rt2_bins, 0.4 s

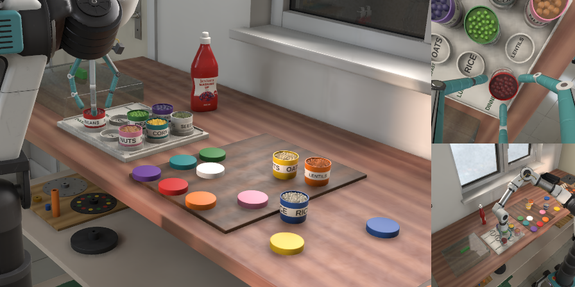R 529 -357 1008, 1 0 -100, -21 98 0, 65, tips 0 -39 199, 34 19 200, -34 20 199. Base. Camera -1166 133 1603, 83 -42 -37, -44 -90 2

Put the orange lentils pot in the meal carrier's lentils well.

0 128 128 143 127 130 128 159 128 128 128 128 128 128 128 128 128 128 128 128
